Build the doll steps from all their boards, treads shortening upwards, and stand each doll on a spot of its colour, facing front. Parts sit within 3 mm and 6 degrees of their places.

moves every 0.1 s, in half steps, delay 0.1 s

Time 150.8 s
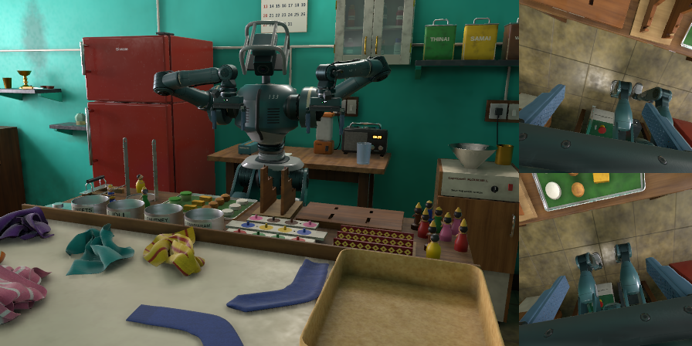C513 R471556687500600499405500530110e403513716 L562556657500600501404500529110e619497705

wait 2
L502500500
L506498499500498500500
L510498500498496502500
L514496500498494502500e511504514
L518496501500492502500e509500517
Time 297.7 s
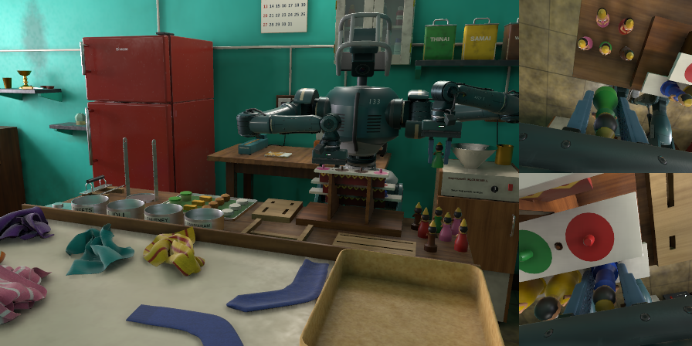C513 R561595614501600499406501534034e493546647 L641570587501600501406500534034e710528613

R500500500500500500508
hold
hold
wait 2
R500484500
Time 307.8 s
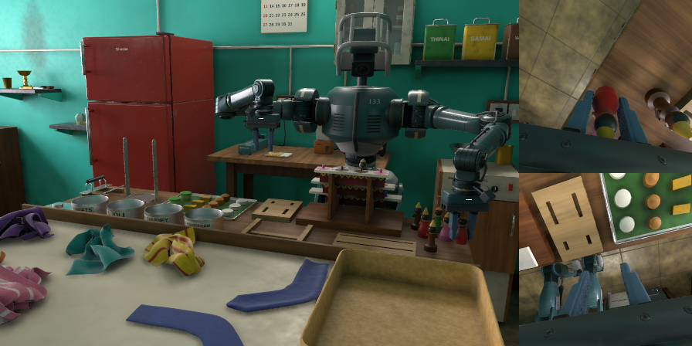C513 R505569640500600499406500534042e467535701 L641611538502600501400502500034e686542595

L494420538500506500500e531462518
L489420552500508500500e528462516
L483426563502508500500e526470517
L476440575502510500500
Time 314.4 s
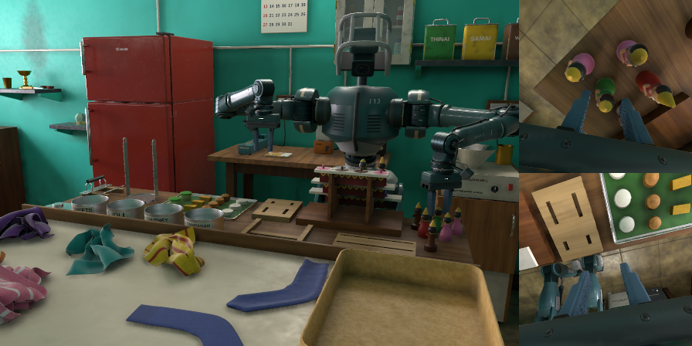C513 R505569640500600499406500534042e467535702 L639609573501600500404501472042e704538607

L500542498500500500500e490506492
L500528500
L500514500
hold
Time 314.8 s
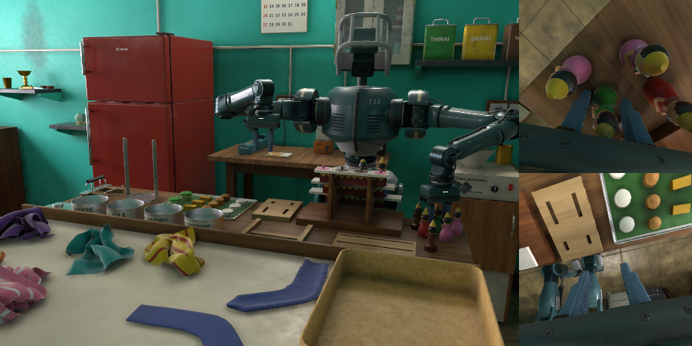C513 R505569640500600499406500535042e467535702 L639617573501600500404501472042e703540606

hold
L500498500500500500460
L500498500500500500460
L500500500500500500460
hold
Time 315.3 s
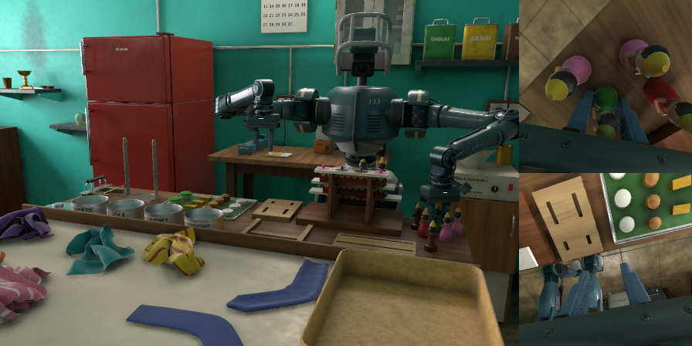C513 R505569640500600499406500535042e467535702 L639617573501600500404501472034e703541606

hold
hold
L500488500
L500472500
L498452500
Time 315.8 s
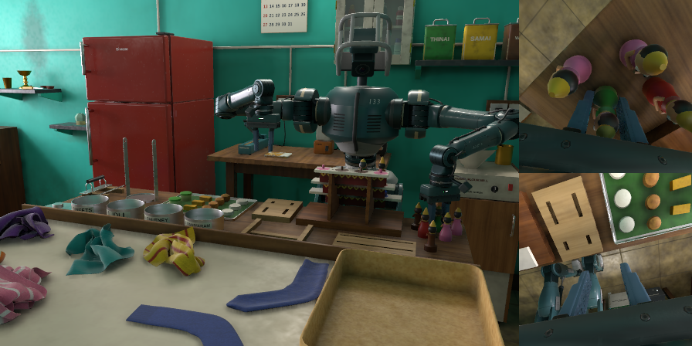C513 R505569640500600499406500534042e467535701 L639615573501600500404501472033e703540606

L494434501
L487416505
L477406509
L458406515e476464483
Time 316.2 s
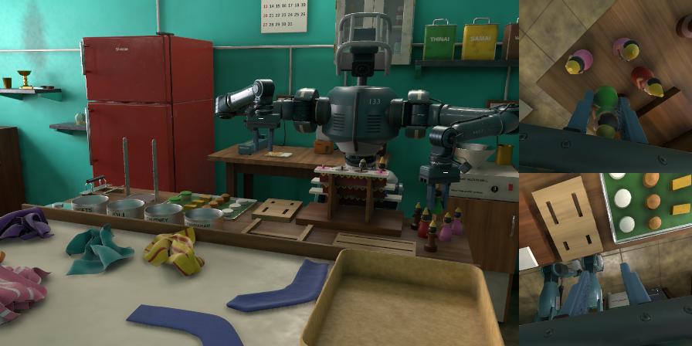C513 R505569640500600499406500535042e467535701 L637599574501600500404501472033e704537607

L443410521e464460475
L435414522e453458472
L433416523
L433416523
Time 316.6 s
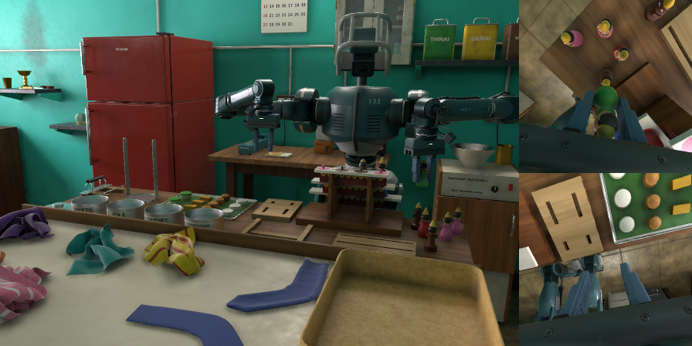C513 R505569640500600499406500534042e467535702 L624579578501600500404501472033e697528602

L432418525500502500500
L430422526
L426430527
L414456529
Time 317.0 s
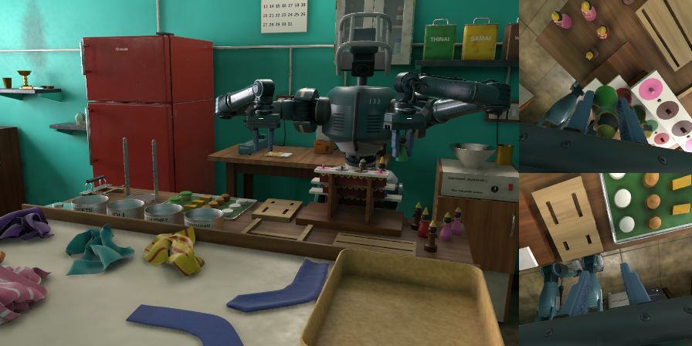C513 R505569640500600499406500535042e467535701 L609561583501600500404501472033e683519596

L403484534e413470484
L397502535
L399512535
L405532533
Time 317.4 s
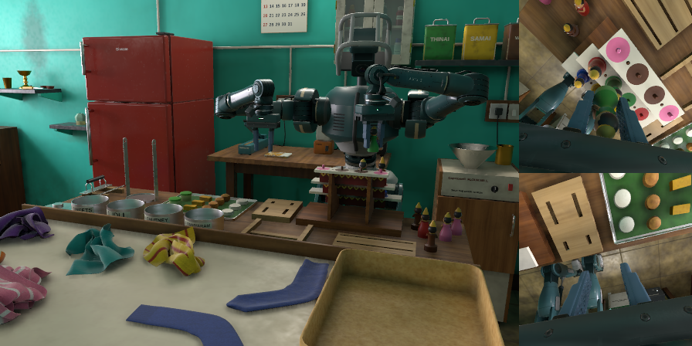C513 R505569640500600499406500535042e467535701 L587558590502600500404502472033e664512593

L416550529500502502500
L439570520
L463582510e468532493
L485572505
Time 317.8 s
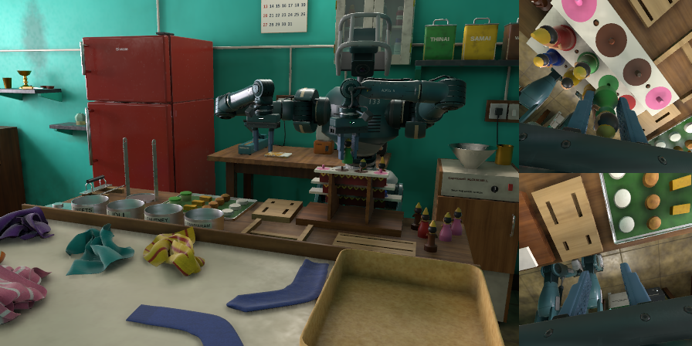C513 R505569640500600499406500534042e467535701 L571571596501600500404501473033e647516591

L496548501
L500522500
hold
hold
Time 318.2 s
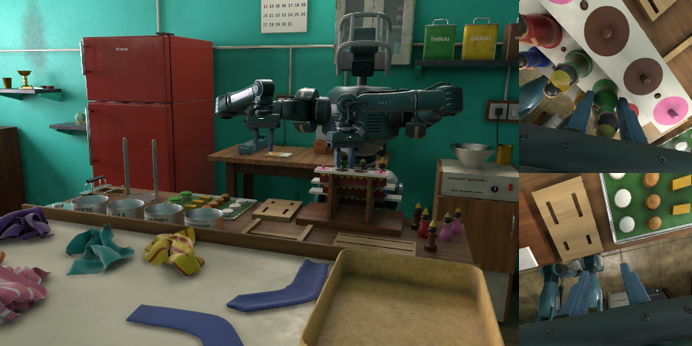C513 R505569640500600499406500534042e467535702 L570580596501600500404501473033e644521590

L500500500
L502502500
L502504500
L502506500
L500510500
L500512500
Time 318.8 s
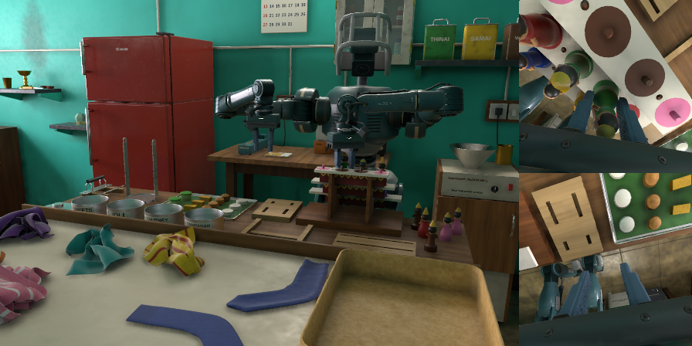C513 R505569640500600499406500535042e467535702 L570581596501600500404501473033e645521590

L500512500
L500510500
L500510500
L500508500
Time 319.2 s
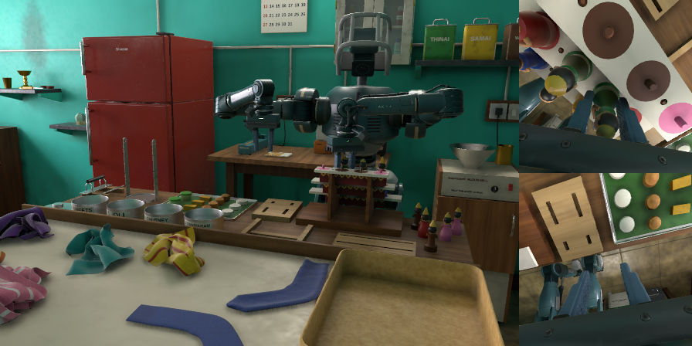C513 R505569640500600499406500535042e467535702 L570583596501600500404501473033e645523590

L500504500
hold
hold
L500502500500500500510
L500502500500500500505
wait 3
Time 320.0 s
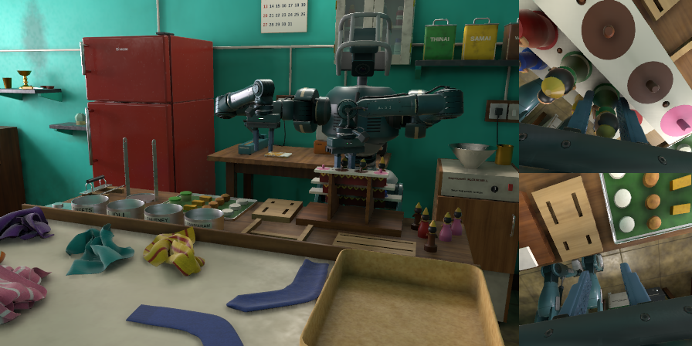C513 R505569640500600499406500535042e467535702 L570584596501600500404501473033e645523589

hold
hold
hold
L500482500
L500460500500500500506
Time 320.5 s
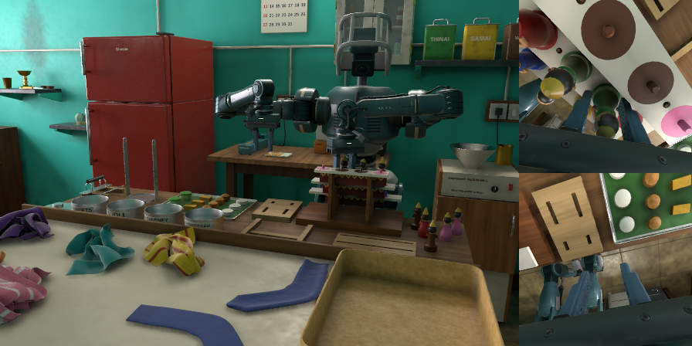C513 R505569640500600499406500535042e467535702 L570584596501600500404501473038e645523589

L502432500
L504412499e503454512
L513406493500504500500
L527416484500506498500
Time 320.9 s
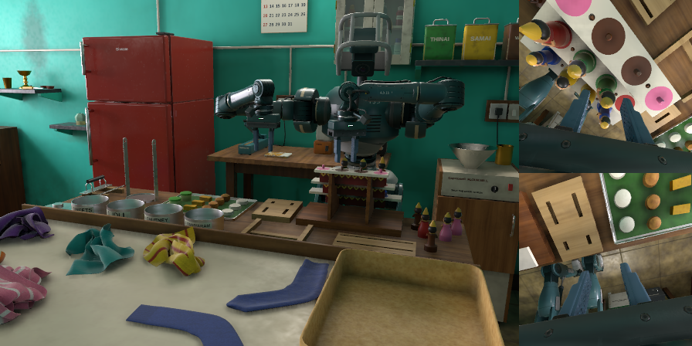C513 R505569640500600499406500535042e467535702 L571568596501600500404501474044e645517591

L552448468500510498500
L574476455500514500500
L590500445500516500500
L592514445500518500500e587520503
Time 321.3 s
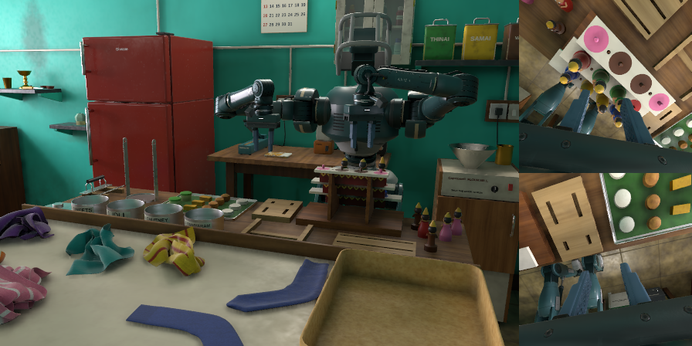C513 R505569640500600499406500534042e467535702 L584558588501600500402501482044e656513592

L590528445502518500500e586524508
L588540446500518500500
L581554449500516498500
L576568455500514498500
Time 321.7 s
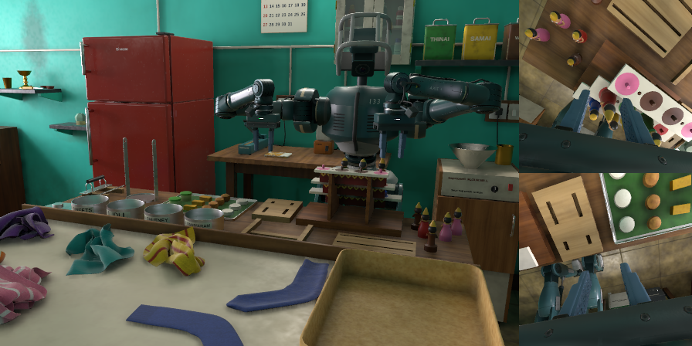C513 R505569640500600499406500535042e467535702 L604565576501600500400501496044e674519593

L565578461500512500500
L558584465500512500500
L552584468500510498500e536532513
L547582471500508498500e529526512
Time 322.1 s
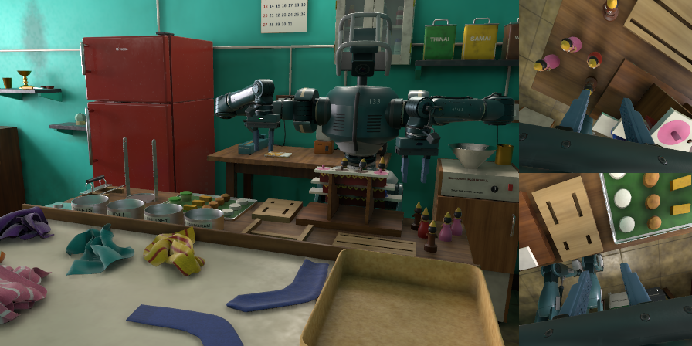C513 R505569640500600499406500535042e467535702 L618583568501600501400501505044e686529596

L534564478500506500500
L521542485500504500500
L511520494
hold
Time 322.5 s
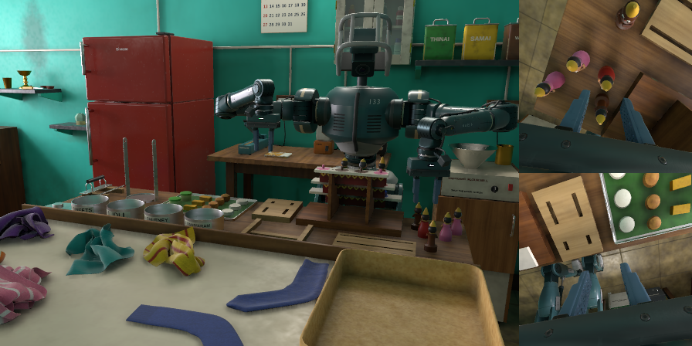C513 R505569640500600499406500535042e467535702 L625595564501600501400501510044e691534598

hold
hold
L498514492
L497534486500502500500
L498556490
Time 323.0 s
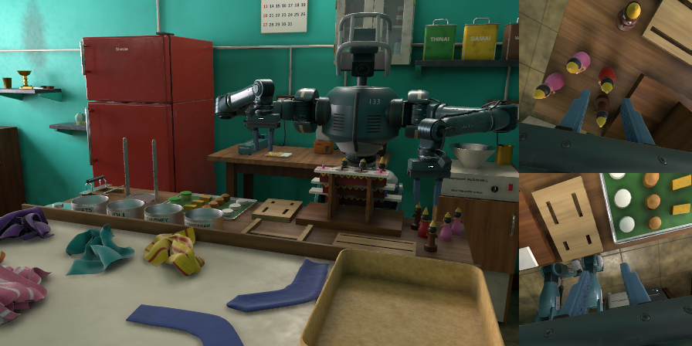C513 R505569640500600499406500535042e467535701 L625596563501600501400501509044e691535598

L499570494
L500570498
L500558500
L500540500
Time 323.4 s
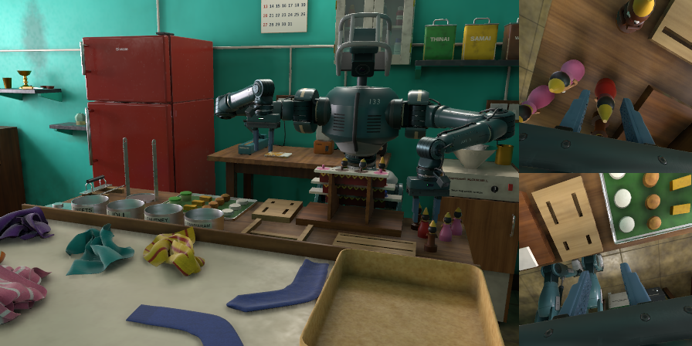C513 R505569640500600499406500534042e467535701 L625610562502600501401501510044e689540597

L500528500
L498516500
hold
hold
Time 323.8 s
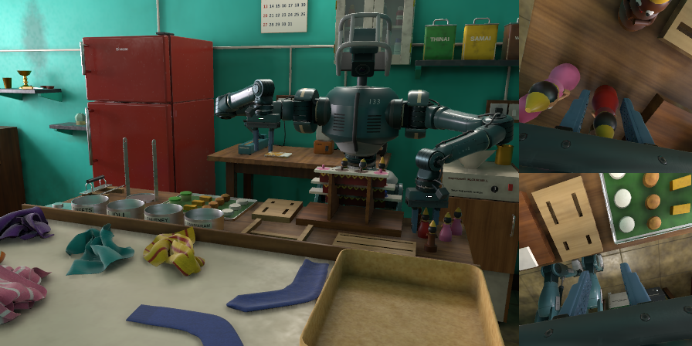C513 R505569640500600499406500534042e467535701 L625617562501600501401501510044e688543596

hold
L502498500500500500460
L502498500500500500460
L500500500500500500460
L500500500500500500465
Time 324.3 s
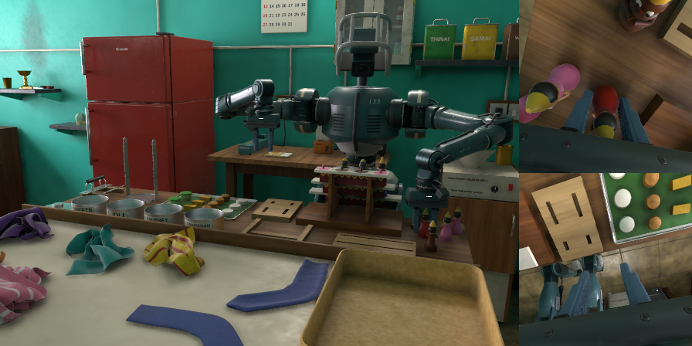C513 R505569640500600499406500534042e467535701 L625617562501600501401501510035e688543596

hold
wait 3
L500488500e500488500
L498474500
L491456504
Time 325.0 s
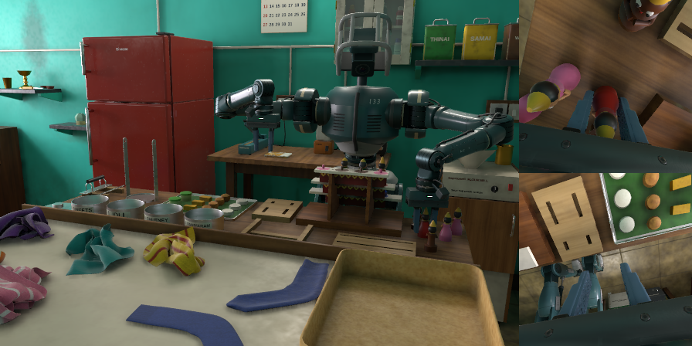C513 R505569640500600499406500535042e467535702 L625616562501600501401501510034e688542596

L484442510500502500500
L476422513500504500500
L473410518
L468406521500502500500e482458494
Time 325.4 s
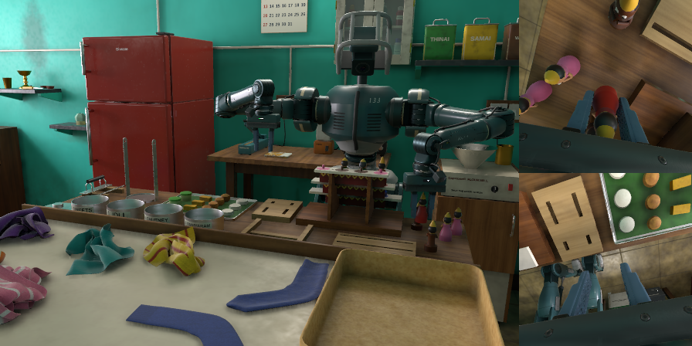C513 R505569640500600499406500534042e467534702 L622603563501600500401501512034e688538596

L464404522500504500500e480456494
L462402523500504500500e474458493
L460402523500504500500e472458494
L457410526502504500500e461458492
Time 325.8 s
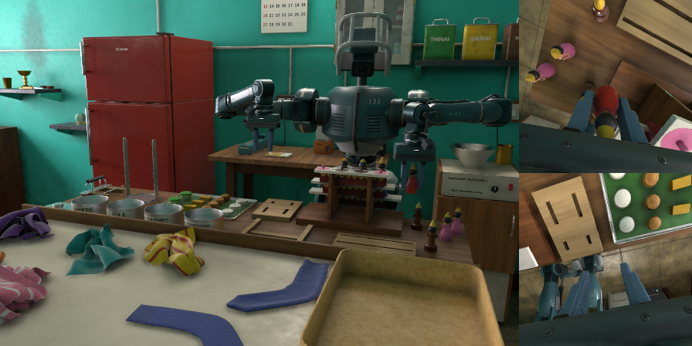C513 R505569640500600499406500535042e467535701 L614582568501600500401501514034e684528595

L449414530502506500500
L436424537500506500500
L427438543500506500500
L419458549500508500500
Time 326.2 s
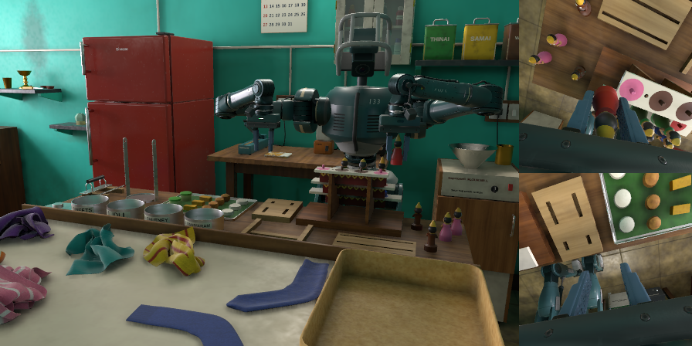C513 R505569640500600499406500535042e467535701 L602563575501600500402501518034e674519593

L411476552500508500500e421474495
L409492553502508500500e418480498
L407500553500510500500e414488501
L409508553500510502500e415496504
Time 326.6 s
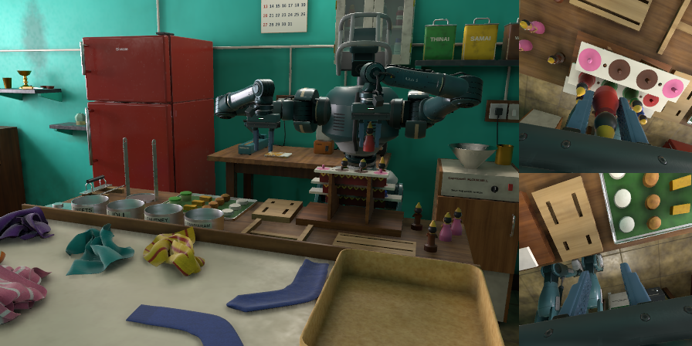C513 R505569640500600499406500535042e467535701 L583556586502600501403502524034e656514592

L411516550500508502500e416500508
L418536547500508502500e422510509
L431556540500506500500e436520508
L455574526500504500500
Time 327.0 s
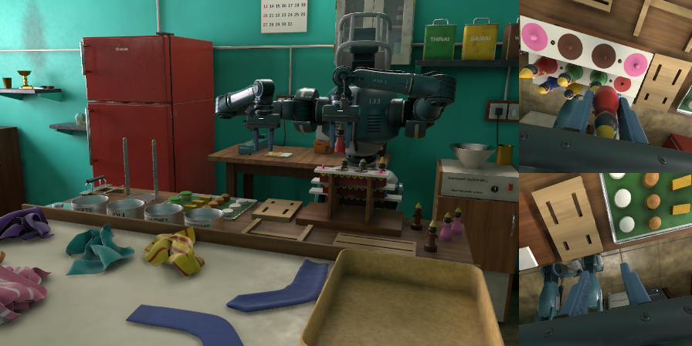C513 R505569640500600499406500535042e467535701 L564561597502600500405502530034e638514593

L474582514
L489568506
L497544503
L498522500
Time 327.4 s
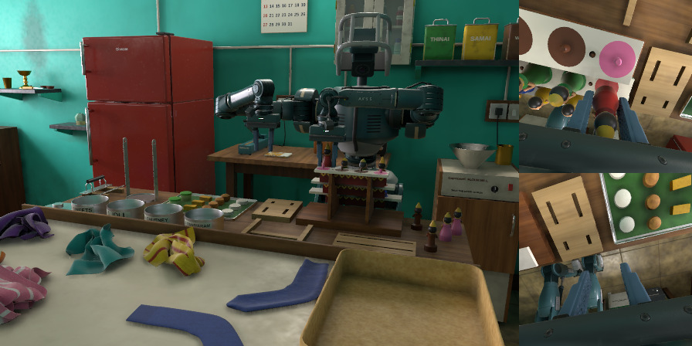C513 R505569640500600499406500534042e467535701 L557577601502600500405502532034e631522593

hold
hold
hold
L502500500
L502502500500502500500
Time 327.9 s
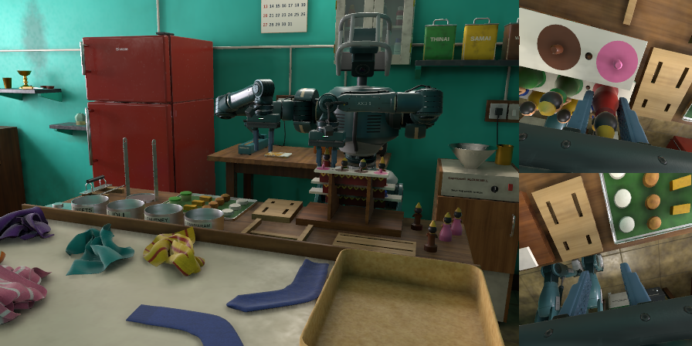C513 R505569640500600499406500534042e467535701 L557580601502600500405502532034e630523593

L500506500
L500510500
L500510500
L500510500
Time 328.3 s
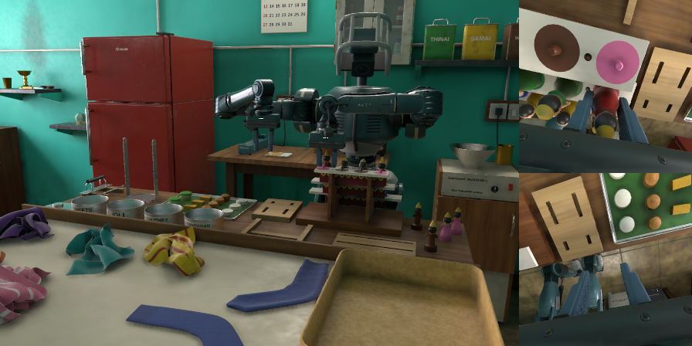C513 R505569640500600499406500535042e467535701 L557581601502600500406502533034e631524592

L500512500
L500512500
L500510500
hold
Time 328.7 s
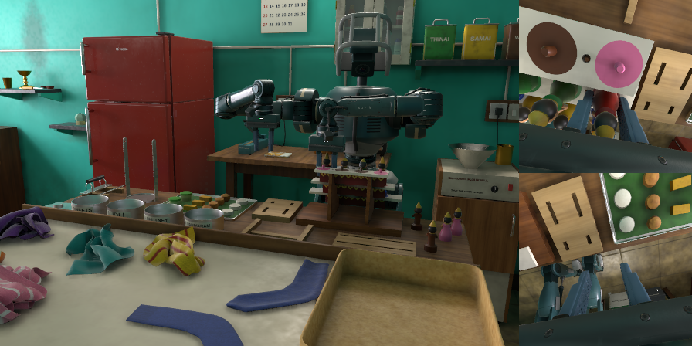C513 R505569640500600499406500535042e467535702 L557584601502600500406502533034e630525592

hold
hold
L500502500498500500510
L500502500498500500508
L500502500500500500500
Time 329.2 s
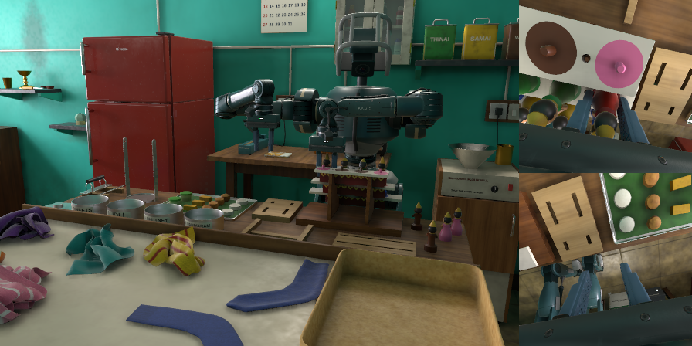C513 R505569640500600499406500535042e467535701 L557584601501600500406502533039e631525592

hold
hold
hold
L500482500
L500462500500500500503e501476504
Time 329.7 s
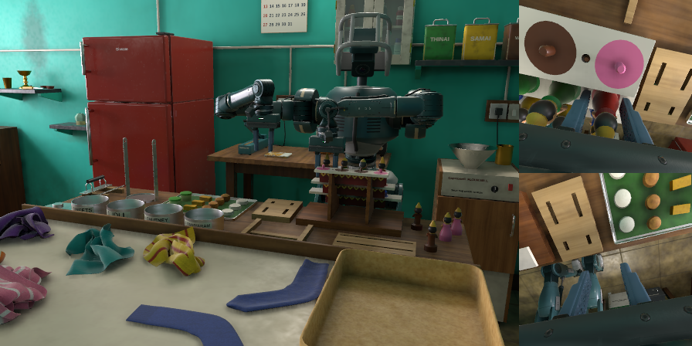C513 R505569640500600499406500535042e467535701 L557584601502600500406502533042e631526592

L502436500e504462507
L504414499e506458509
L513406495e514456509
L529412492500502500500e528456506
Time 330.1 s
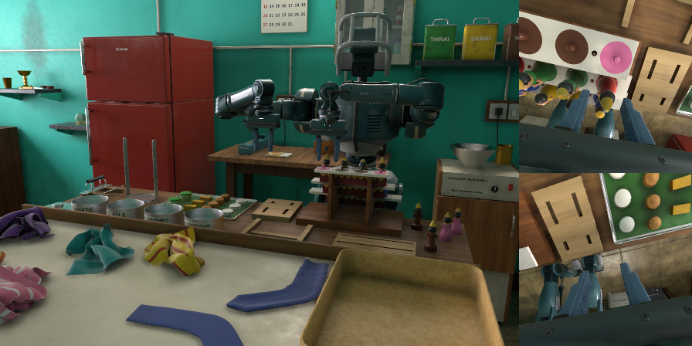C513 R505569640500600499406500534042e467535702 L557568601501600500406501533045e631519593

L554438484500504500500
L576466475500504500500
L592490470500506500500
L599502468500506500500
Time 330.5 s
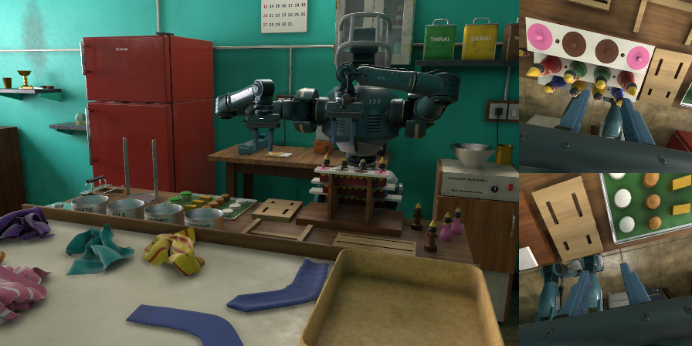C513 R505569640500600499406500534042e467535702 L571556596501600500406501535045e642512593

L605506465500506498500
L605508465500506498500e601512504
L603510467500506500500
L603512467500506500500
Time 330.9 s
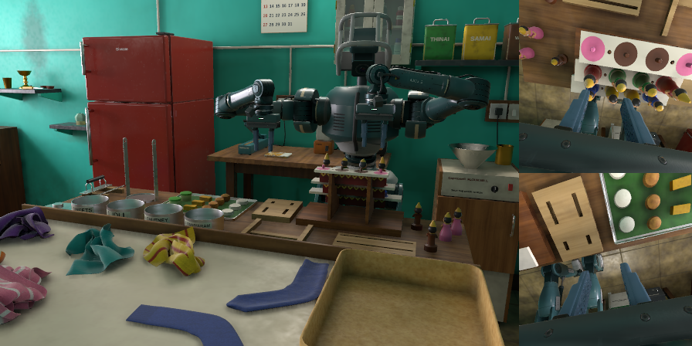C513 R505569640500600499406500534042e467535702 L594558589501600499408501540045e664516592

L599524468502506498500
L595536469502504498500
L590550470500504498500
L586562471500506500500e575534535
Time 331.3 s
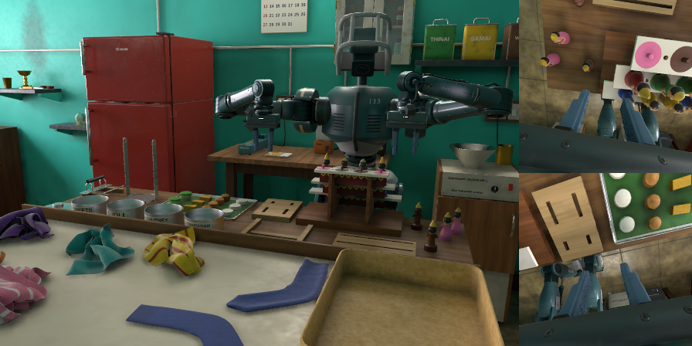C513 R505569640500600499406500534042e467535702 L615564582501600500410501544045e685522596

L582566472
L580568472500504500500
L578568475498504498500
L578568474498504498500
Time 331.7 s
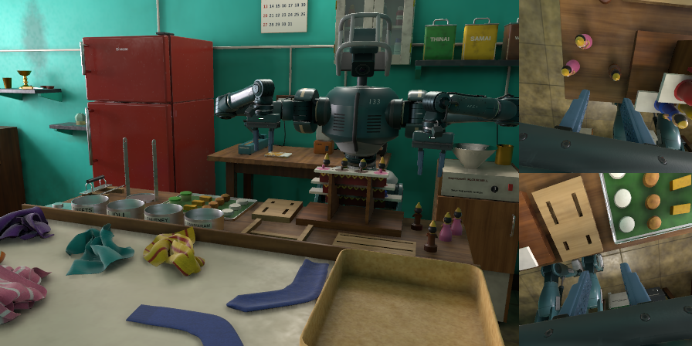C513 R505569640500600499406500535042e467535702 L633579576500600500412500547045e701530605

L576564475500504500500
L569560477500504500500
L553546480
L534528488500502500500
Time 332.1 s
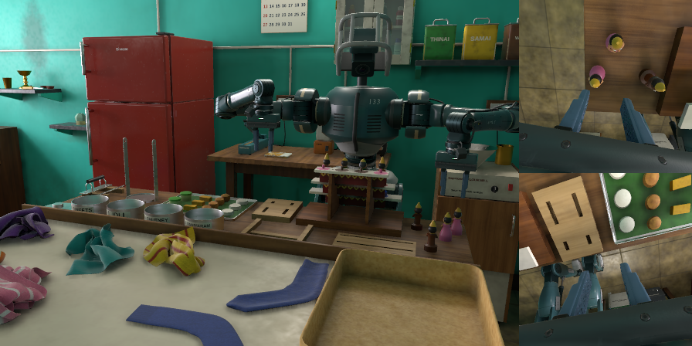C513 R505569640500600499406500535042e467535702 L649593572501600500413500550045e711537613

L517514494
hold
hold
hold
hold
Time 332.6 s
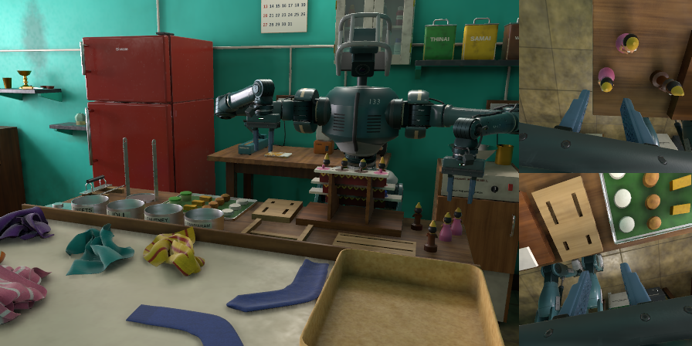C513 R505569640500600499406500535042e467535701 L653595570500600500414500550045e713538616

L495514495
L494534489
L496558491e494506489
L497572495
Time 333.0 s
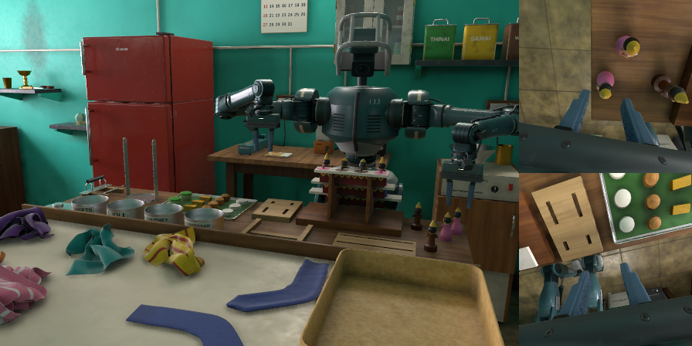C513 R505569640500600499406500535042e467535701 L652601569501600500414500550045e712539614

L498568498
L500558500
L500542498
L500528500
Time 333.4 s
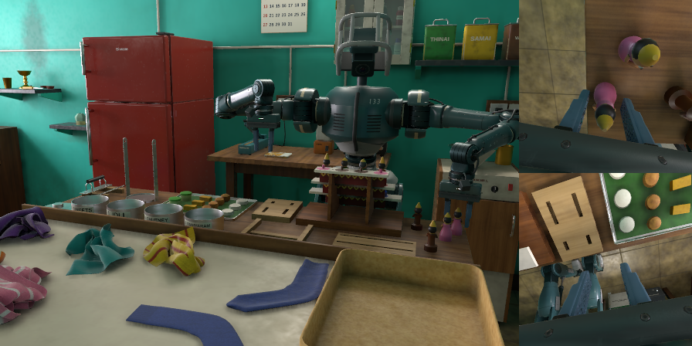C513 R505569640500600499406500534042e467535702 L652615569501600500414500550045e710541613

L500512500
L500504500
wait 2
L500498500500500500460
L500498500500500500460
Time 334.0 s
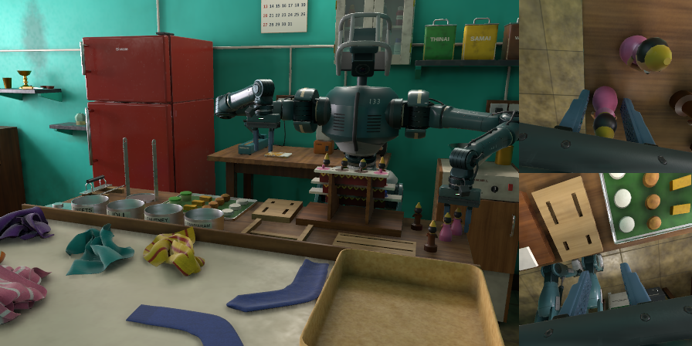C513 R505569640500600499406500535042e467535702 L652617569501600500414500550045e709542612

L500500500500500500460
L500500500500500500465
hold
hold
L500488500
